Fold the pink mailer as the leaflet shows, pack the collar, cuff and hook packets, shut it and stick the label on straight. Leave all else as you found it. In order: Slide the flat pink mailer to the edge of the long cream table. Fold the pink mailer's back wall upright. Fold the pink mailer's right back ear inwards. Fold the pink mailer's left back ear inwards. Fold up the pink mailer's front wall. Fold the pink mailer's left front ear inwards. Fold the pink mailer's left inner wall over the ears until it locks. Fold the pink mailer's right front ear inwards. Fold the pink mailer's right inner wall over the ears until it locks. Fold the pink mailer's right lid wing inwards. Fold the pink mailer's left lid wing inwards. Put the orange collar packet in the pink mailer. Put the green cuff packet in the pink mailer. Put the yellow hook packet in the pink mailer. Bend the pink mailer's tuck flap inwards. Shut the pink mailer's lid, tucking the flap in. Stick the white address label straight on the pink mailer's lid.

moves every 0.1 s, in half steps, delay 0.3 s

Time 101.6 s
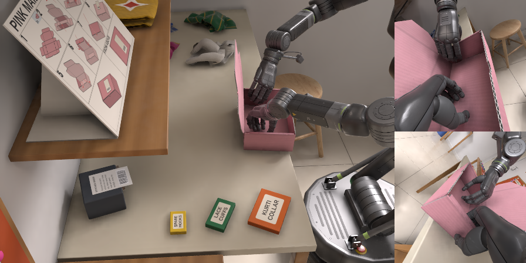C541 R551728558463593500490496401004t517542621i522560624m504562623r487563621l473564609e621675639 L552731517500600500538500407029t515475624i521432626m504431625r487430622l472428609e612661442

hold
Li500498500
R500496500501500503500t502522489i499486494m500495498 Li500498500
R502498501502500508500t501517493i499489496m500497499l500499500 Li500498500
R503498499502502517500t501514494i499491496m500498499r500497499
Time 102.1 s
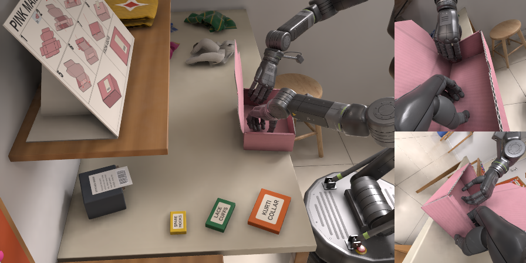C541 R551728558462593500490495401004t516542622i521560625m504561624r488562621l473563609e621675639 L552731516500600500538500407029t515475624i521431625m504431625r487430622l472428609e612661442

R504498500503502527500t500511496i500492498m500499500 Lt500501500
R505498499503502534500t500510497i500493498r500498499
R505498499504502537500t500509497i500494498
R505500499503502534500t500510497i499493498m500498500
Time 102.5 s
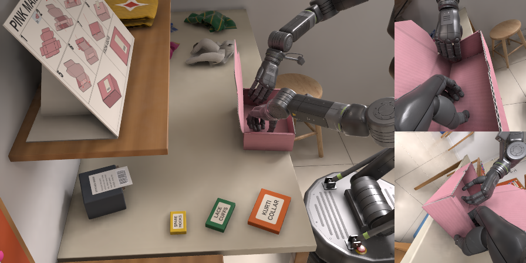C541 R550728558456590501490496401005t516541622i521560625m504562624r487562621l473563609e622676639 L552731516500600500538500407030t515475624i521430625m504431625r487430622l472428609e612661442

R504504500502502524500l501499500
R503510499500500516500i500494498r500499500 Li501500501
R501514498501500510500m500498499 Li501501501
R503518499500500507500
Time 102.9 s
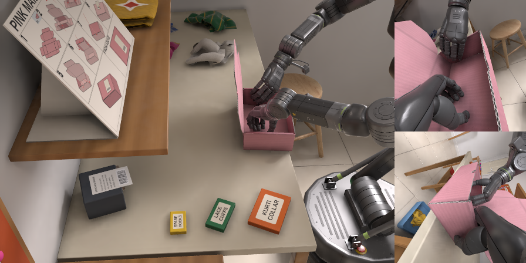C541 R551728558436577503490496401006t515540623i521560625m504562625r487562621l473563609e629681641 L552731516500600500538500407031t515476624i521429625m504431625r487430622l472428609e612661442

R503524499501502505500 Li500501500
R502528501502502504500t503510497i499495499r501498500l500499500
R502532501502500504500t502511496i499493498m500498499r500499500
R502532501l499499500
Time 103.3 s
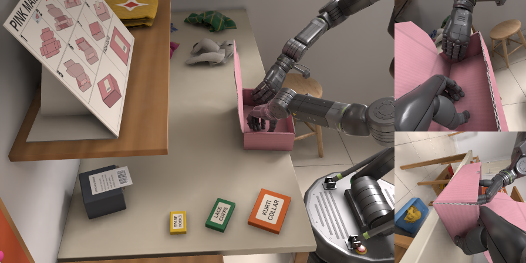C541 R550729558431572503490495401005t514540623i521559625m504561625r487562621l473563609e633683640 L552731517499600500538500407030t515476624i522430626m504431625r487430622l472428609e612661442

R502532504t503511496r500499500
hold
Rl500498500 Li500500499
Rr500498499
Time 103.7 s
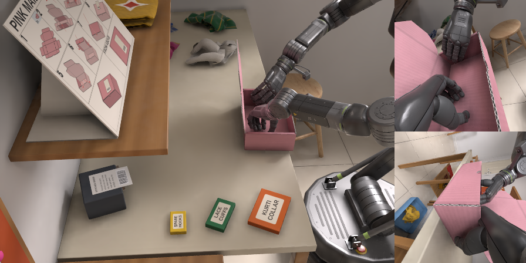C541 R550729558430572503490494401005t513539623i521558625m504561624r487562621l473563609e633684639 L552731517499600499538500407030t515476624i521431626m504431625r487430622l472428609e612661442

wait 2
R502526504t504514495i500493498m500498500l501497499 L498496499
R502520504t505523490i500488495m500495498r500498499 L500494500t500503500i500497500m500497500r500497500l500497500
R501512505t505524489i500487495 L510492494500496500500t500508500i500491501m500491500r500491500l500491500
R500504504504500505500 L522490490501492498500t500514500i500486501m500486500r500488500l500488500
R494500503504492505500 L526492487503490499500m500488500r500488500l501491500
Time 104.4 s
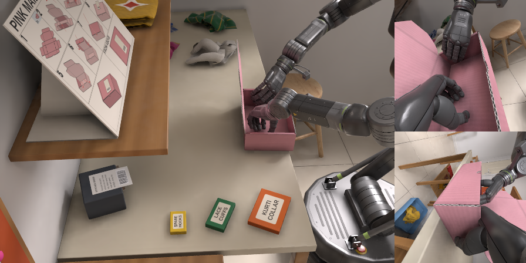C541 R550730558431572503490494401005t513539623i521558625m504560624r487561621l472562610e633684639 L552731516499600499538500407030t515476624i521431625m504431625r487430622l472428609e612661442

R486498501501484505500 L524494491503492499500
R480500502500482504500l500498500 L516498496l500497500
R483500502501486503500 L508498498500498500500l499497500
hold
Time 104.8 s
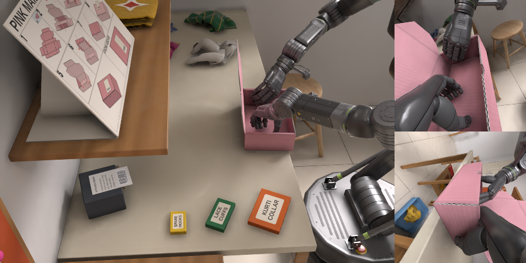C541 R550729558431572502492496400004t514540623i522558625m504560624r487561621l473561609e632683640 L555729515500600500542500409054t515488625i521418626m504418625r487419622l473417609e614660438

hold
hold
hold
hold
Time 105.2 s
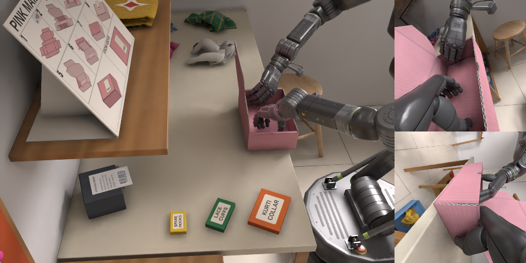C541 R547729558430571497501496400004t514540623i522558625m504560624r487561621l473561610e626677642 L557729514500600501544501410059t515490624i521417626m504416625r487415622l472413609e616659436

L503498499
L505498499
L506498497
hold
L503498499
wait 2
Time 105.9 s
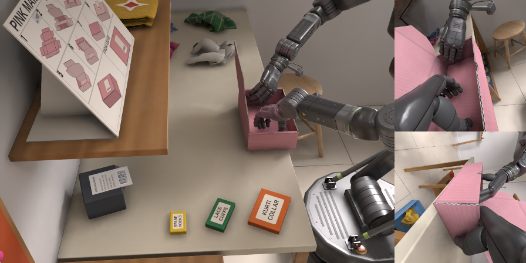C541 R547729558430571496501496400004t514540623i522558625m504560624r487561621l473561610e626677642 L558729514500600501544501410059t515491624i521417626m504416625r487415622l472413609e616659435

B502502498
B507510492
B516522483
R497502494499500502500 B524534473
R494502490t503523489i498486494r501498500l499497499 B531543466
B535548462
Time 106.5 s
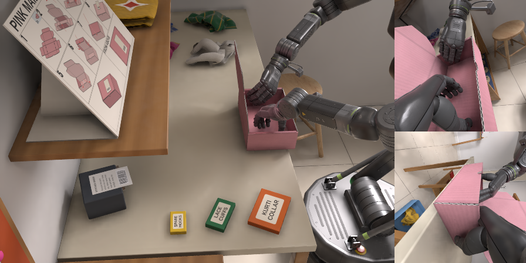C541 R546729558430571497500496400004t514540623i522558625m504560624r487561621l473561610e626677641 L557729514500600500543500410059t515491624i521417626m504416625r487415622l472413609e614659434

B537549461
B536547461
B532542465
B526534472
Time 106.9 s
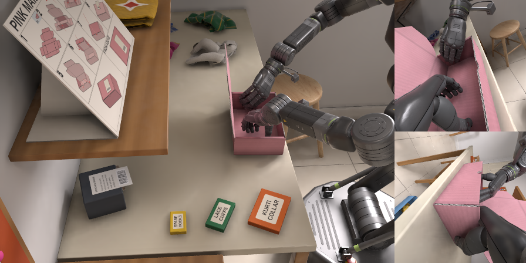C541 R538729551430571503492496400004t513540623i521558625m504560624r488561621l472561609e625677628 L544729507500600501535501406059t515491624i521416626m504416625r487415622l472413609e595659423

B517523481
B508511491
hold
hold
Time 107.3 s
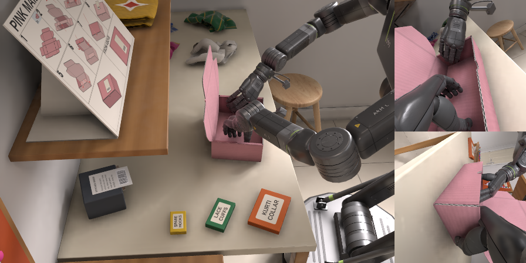C541 R527729547431572510482496402004t513539623i520558625m504560624r488561621l472561609e622677614 L529730502500600501525501403059t515491624i521416626m504416625r487415622l472413609e571659414

Rt503523490r500497499l501498500
hold
hold
hold
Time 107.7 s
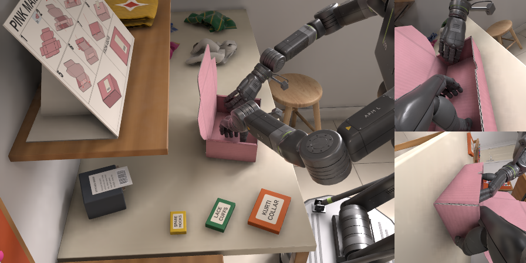C541 R526729547431571511480496402004t513540623i520558625m504560624r488561621l472560609e621677612 L528729502500600501523501403059t515491624i521416626m504416625r487415622l472413609e567659412

hold
hold
R502496501500500500500 L502498501
R503492499t502518493i500490497m501497499r500498500 L502502501
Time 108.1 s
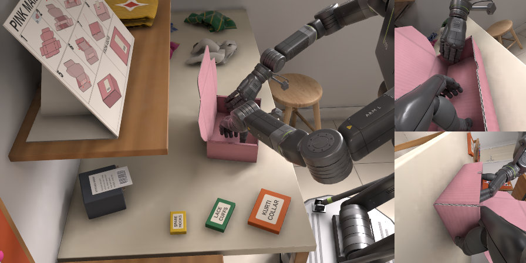C541 R526729547431572511480496402004t513539623i520558624m504560624r488560621l472561610e621677612 L527729502500600501523501403059t515491624i521416626m504416625r487415622l472413609e567659413

R501486498500502500500t501506498i500496499m500499500r500499500l500499500 L502506501500502500500
R504476498499504497500t500499500i500501500m500501500r500501500l500501500 L503512502497502501500
R505460496500510488500t500499500r500502500l500502500 L503516502
R506446494501518482500t500499500i500502500m500502500r500502500l500502500 L503522499
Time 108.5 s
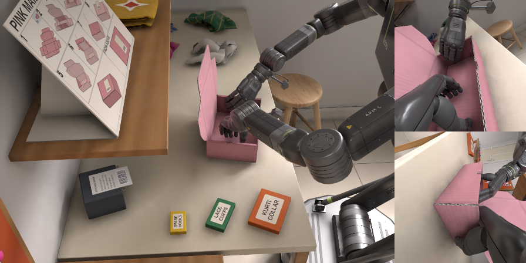C541 R526729547432572512480497402004t513539623i520558625m504560624r488560621l473561610e621676612 L527729502500600501523501403059t515491624i521416626m504416625r487415622l472413609e567659413

R507436492502524476500t500499500i500502500m500503500r500503500l500503500 L501522498i499498499
R508438493503526471500t500494499i500506500m500506500r500506500l500507500 L503526495498500499500
R505442499498526471500t501489500i500508501m500508501r500507500l500508500 L503526495i499496500
R501452503493526473500t502489500i500507500m500506501l500507499
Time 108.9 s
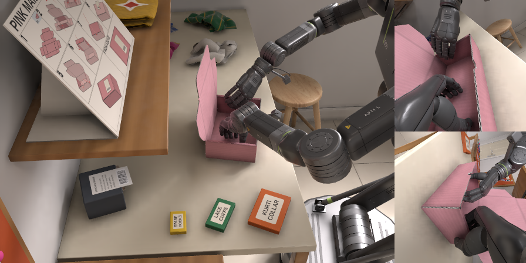C541 R527722547438577516473498404009t513536624i520559625m504561624r488562622l473562610e620676612 L527731503499600501523501403059t515491624i521418626m504416625r487415622l472413609e567661414

R500468512486526476500t502493501i501505500m500503501
R499480518481526477500 Lt500498500i500497500m501498501
R499488522478526478500 Lt500497500
R498488524475526479500
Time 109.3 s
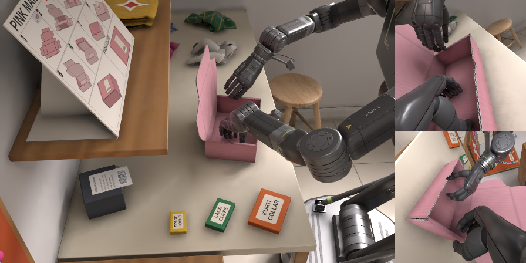C541 R529712547457587525457504410026t514527624i520567625m504569625r488569622l473570610e614674610 L527731503499600500523500403060t515492624i521417625m504417625r487415622l472413609e567661415

R498490524474526480500 Lm500497501
R499490525476526481500
R499490525477526480500 Lt500496501
R497488526477526480500
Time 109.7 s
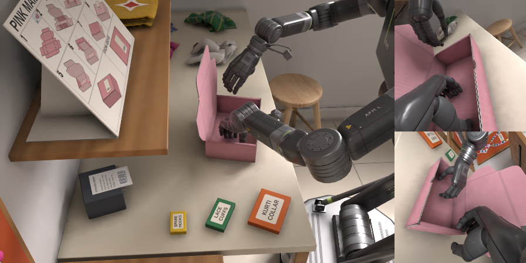C541 R530708550475595517441499419030t515524624i521569625m504569625r488570622l473572609e613673611 L527731503499600500523501403061t515492624i521416625m504417625r487415622l472413609e567661415

R498490524475526479500 Li500497501
R499490525477526480500
R499490525477526480500 Lt500496500m500497501
R499490525476526481500 Li500498500m500497501
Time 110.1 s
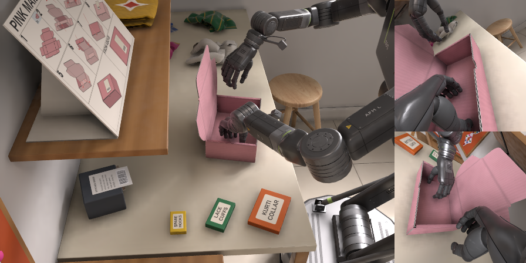C541 R530707555490599504427496431030t515524624i521569625m504569625r488570622l473572609e615672612 L527731503499600500523500403061t515492624i521415625m504416625r487415622l472413609e567661415

R499490525476526481500 Lt499496500m500497501
R499492525477526480500
R499492525477526480500
R498492527477526480500 Lt499495500
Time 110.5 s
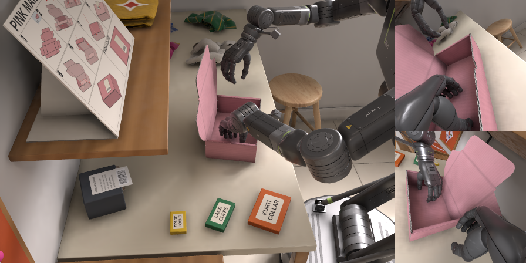C541 R531705559503599488416496447030t515524624i521569625m504569625r488570622l473572609e617671614 L527731503499600501523501403061t515491624i521415626m504416625r487415622l472413609e567661414

R499492525477526480500
R499492525475526479500
R500492523475526479500
R499494525477526480500
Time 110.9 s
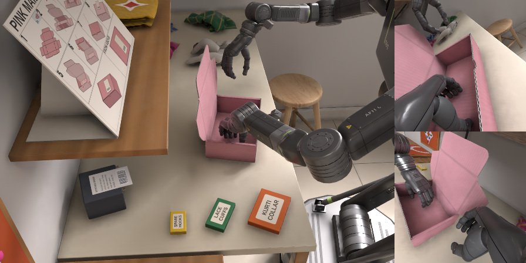C541 R532703564513595470407501463030t515524624i521569625m504569625r488570622l473572609e619671615 L527731503499600500523501403061t515491624i521415626m504416625r487415622l472413609e567661414

R487496522480524483500 Li500499500m499496501
R470500520483520485500
R437508512489512491500 Lt499494500
R411516501496506495500
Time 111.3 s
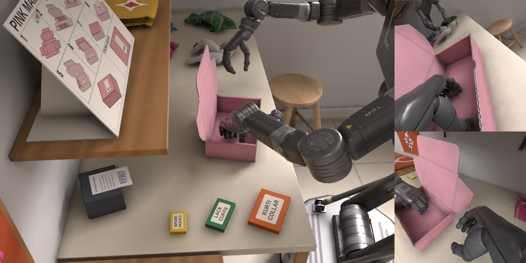C541 R532701568519586452403510479030t515524624i521569625m504569625r488570622l473572609e620671616 L527731503499600500523501403061t515491624i521415625m504416625r487415622l472413609e567661414

R413516482
R433512468500500500500
R462506473
hold
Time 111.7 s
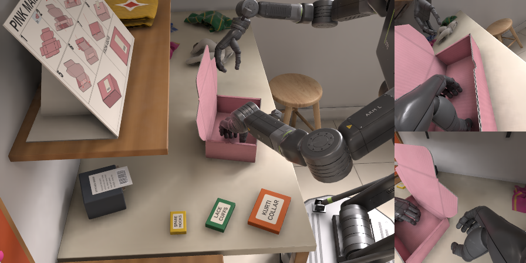C541 R522702570520580443402516488030t515524624i521569625m504569625r488570622l473572609e612671611 L527731503499600500523501403061t515491624i521415625m504416625r487415622l472413609e567661414

Li501500500
hold
Lt499494501
hold
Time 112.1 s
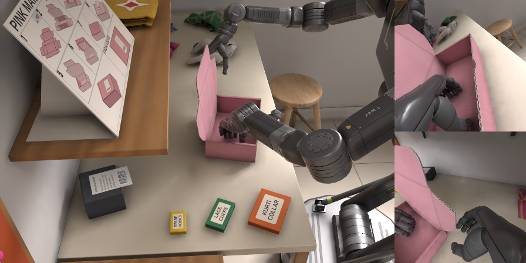C541 R513703566520580443402516488030t515524624i521569625m504569625r488570622l473572609e604671605 L527731503499600500523500403061t515491624i521415625m504416625r487415622l472413609e567661414

Lt499493501
Lt499493500
Lt499497500i500501500m500498501
Lt500495499i500503500m500501500
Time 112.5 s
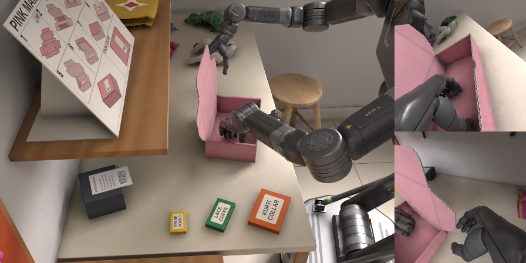C541 R513703566520580443402515488030t515524624i521569625m504569625r488570622l473572609e604671605 L527731503499600500523500403061t515491625i521415625m504416625r487415622l472413609e567661414

Lt500491499i500506500m500502500
Lt500489499i499506500m500503500
Lt500490500i499505500m500501500
R502498485502502501500 Lt500493500i500503500
R507498465503504499500 Lt500494500i500502500m500500501
R521498457504510500500 Lt500495500i500501500
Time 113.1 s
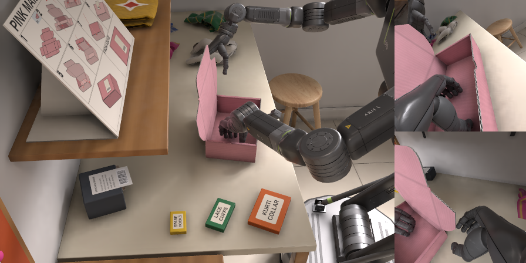C541 R513704566520580443402515488030t515524624i521569625m504569625r488570622l473572609e604671605 L527731503499600500523500403061t515493624i521416625m504417625r487415622l472413609e567661415

R539498465507518500500 Lt500496500
R552498475510526503500 Lm500499500
R550498474510532506500 Lt500497500
R542500467512532512500
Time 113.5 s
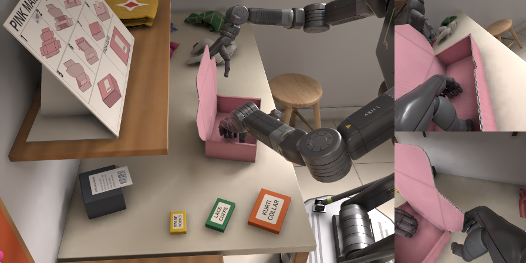C541 R515703561518581444402516491030t515524624i521570625m504569625r488570622l473572609e606672605 L527731503500600500523501403061t515493624i521416625m504417625r487415622l472413609e567661415

R533500459514530515500i500495500 Li500500501
R524498454514528520500i500494500e525524494 Lm500498501
R516496454515526525500i500494500
R508498454519522527500i500494499
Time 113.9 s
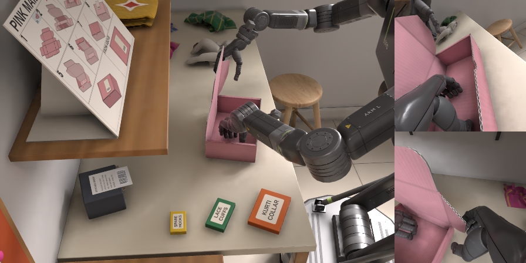C541 R524703557503585448401511513032t515524624i521573626m504569625r488570622l473572609e617676610 L527731503500600500523501403061t515494624i521417625m504418624r487415622l472413609e567661415

R501498454521520528500i501494499
R494498459521516528500i501494499
R488500461522514529500
R484502463525514529500i501497499
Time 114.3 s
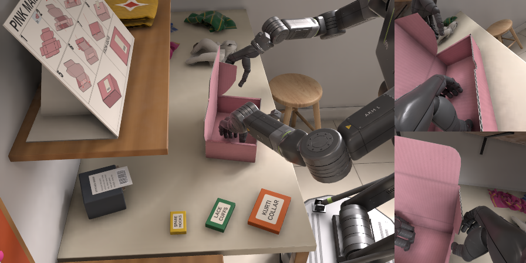C541 R527703549480589460405493531031t515524624i520571626m504569625r488570622l473572609e621682607 L527731503500600501523501403061t515493624i521417625m504417625r487415622l472413609e567661414

R481504466528514528500
R476508470529512526500i501500500
R473510470531512527500i501502500
R468512475532512525500i501503500e483518450
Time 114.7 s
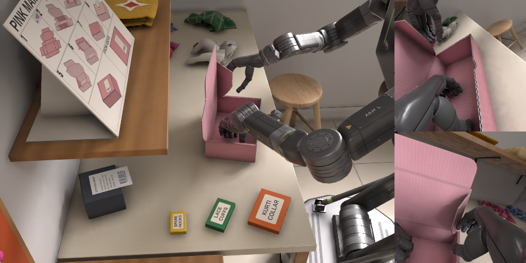C541 R525703543458588476413469539029t515524624i521566625m504569625r488570622l473572609e621690598 L527731503499600501523501403061t515493624i521417626m504417625r487415622l472413609e567661414

R467514476532510525500i501504500
R464516482530510524500i500504501
R466518483525508524500i500504501
R482510487520502517500i500504501
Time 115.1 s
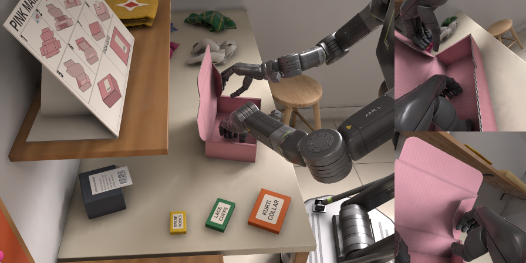C541 R520704538442581497424447538028t515524624i521566624m504569625r488570622l473572609e619695587 L527731503499600501523501403061t515493624i521416626m504416625r487415622l472413609e567661414

R511498493511492504500i500503501
R545484494503482490500i500503501
R574474492501474482500e533486563
R581470492502472480500i500502501e531480567
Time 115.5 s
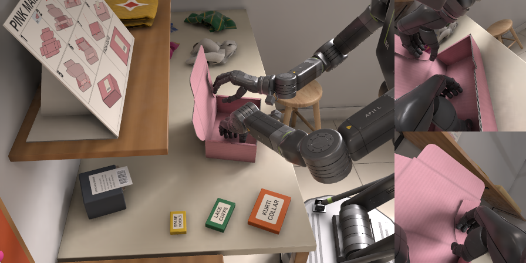C541 R514706535430570514436429530030t515524624i521568625m504569625r488570622l473572609e617697580 L527731503499600501523501403061t515492624i521416626m504416625r487415622l472413609e567661414

R569476494500476484500e523482555
R542486495500484488500i500499500e515488534
R518496497i500498499
hold
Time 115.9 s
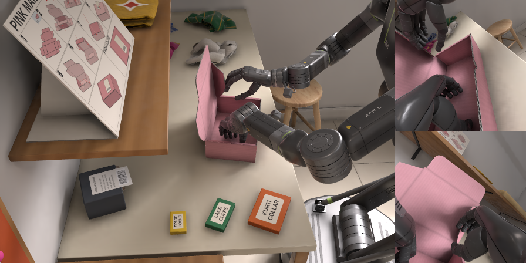C541 R527702533434575506427435518031t515524624i521571626m504569625r488570622l473572609e622695590 L527731503499600501523501403061t515493624i521416626m504416625r487415622l472413609e567661414

R498502499
hold
hold
hold
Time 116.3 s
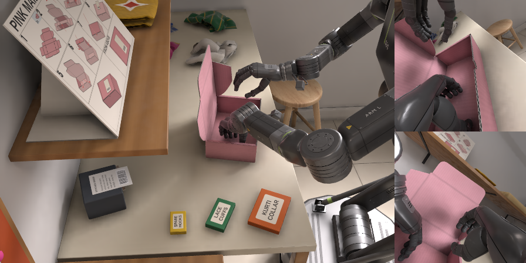C541 R533700533438578501422438512030t515524624i521570625m504569625r488570622l473572609e624693595 L527731503499600501523501403061t515493624i521416626m504416625r487415622l472413609e567661414

hold
L503516495
R497500501500498500500 L505504496498500499500t500498501
R500500500502494497500 L507478500t500499501i500499500m500499500r500499500l500499500
R503502499504488493500t500497500i500503500m500503500r500503500l500503500 L512448503500500500500t500501500i500498499m500498500r500497500
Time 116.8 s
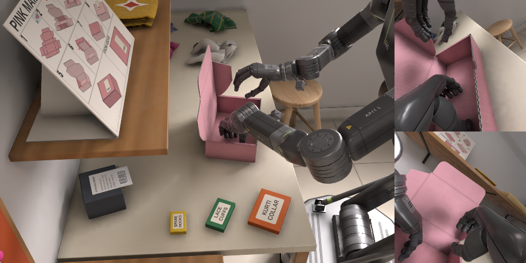C541 R533700532438578501422438513030t515524624i521570625m504569625r488570622l473572609e624693594 L527731503499600501523501403061t515493624i521416626m504416625r487415622l472413609e567661414

R505502496509478489500t500492500i500508500m500509500r500509500l500509500 L519414504502498501500t500503500i500496500m500497500r500496500l501500500
R505506496511472485500t500486500i500514500m500514500r500512500l500512500 L524402498t500498500i500502500m500503500r500503500l500503500e495452469
R506506494512468484500m500512500r500512500 L518410489503492495500t500491500i500509500m500510500r500510500l500509500e498454468
R506508494513468482500l500504500 L507430476504486489500t500488500i500511500m500512500r500512500l500512500
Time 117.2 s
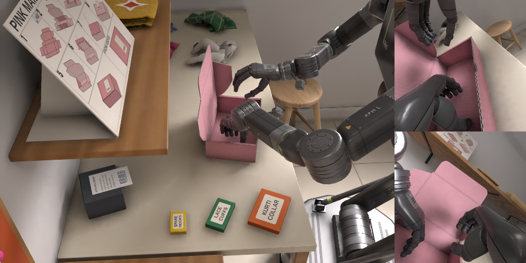C541 R532701532440580500420440509031t515524624i521570625m504570625r488570622l473572609e624692596 L528727503500600501523501403061t515491625i521415626m504415625r487414622l472412609e567659413

R506506494513468482500l500502500 L492458463507478483500t500489500i500512500m500512500r500512500l500511500
R505506491513466482500 L481476454508472482500t500490500i500505500m500505500r500505500l500504500
R504506493513466482500l500502500 L476486446509468477500t500497500i500505500m500505500r500506500l500504500
R506508494513468482500l500502500 L476488446509468477500t500497500i500504500m500503500
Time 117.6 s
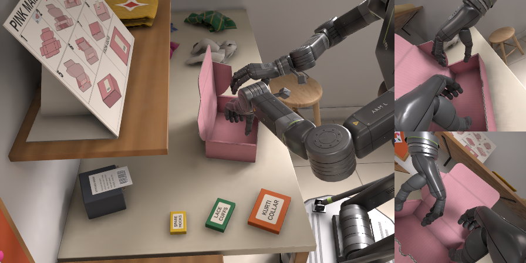C541 R533703531449586495415449487058t515511624i521583625m504584625r488584622l473584609e620685604 L531710501503600503528502404049t515485624i521421625m504422625r487421622l473420609e567651406

R506508494513468482500e470446524 L476488446510468478500i500503500m500501500
R507508492510466483500 L477488447510468478500t501490498i500506499m500503499
R506506494510468483500 L477488447510468478500t500498500i500502500m500501500
R507508492511468481500 L477488447510468478500i499500500
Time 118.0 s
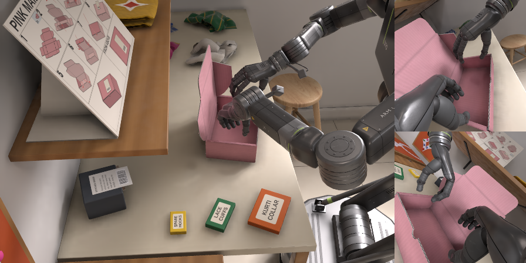C541 R535705530462592493415462463059t515510624i521584625m504584625r488585622l473586609e615676609 L527707492516598511547502412034t515478625i521429626m504429625r487429622l473427609e571650399

R505506491513468482500 L477488447508468479500
R505508491513468482500 L476488446509468477500i500499500
R505508491513468482500 L477488447510468478500t500501500
R505508491511468481500 L477488447510468478500
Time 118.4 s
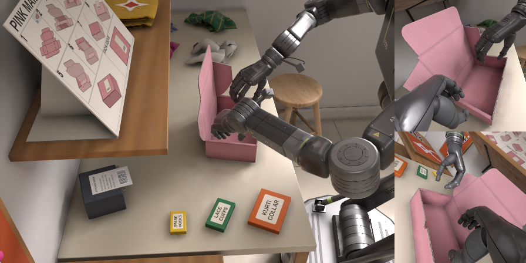C541 R536707528475597494422476442059t515509624i521584625m504584625r488585622l473587609e609666612 L523704482526594523566500425027t515474624i521432625m504431625r487430622l473428609e575649393

R504514493510470483500 L477488447509468480500
R502526497508474486500 L479488448508470479500e513488482
R497550501508480491500 L485490459507476483500
R493572505506488494500 L489492471505482487500
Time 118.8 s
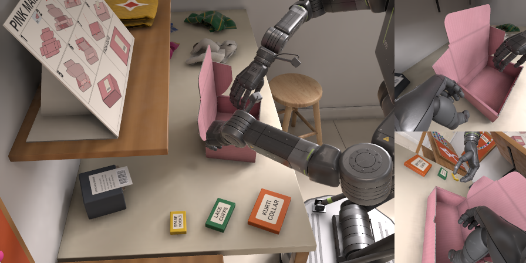C541 R537709527488599499435491424059t515509624i521584625m504584625r488585622l473587609e601658611 L518702471534587536580493441029t515475624i521431625m504431625r487430622l473428609e579648388

R489586507e494528478 L495494485
R488588509e499530478
R492568507 L501496503500500500500
R498544503 L502498504
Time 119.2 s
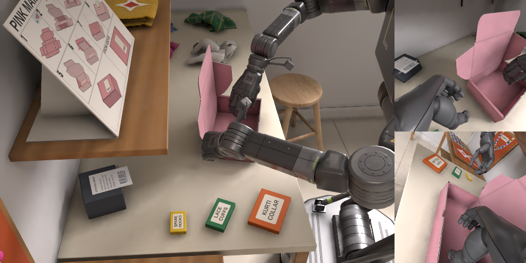C541 R536718526496600503446500416059t515509624i521584625m504584625r488585622l473587609e597659607 L514700463537580546588485455029t515476624i521431625m504431625r487430622l473428609e581647385

R501526503499500502500
R504526505
R503528506i499504500
R505528507
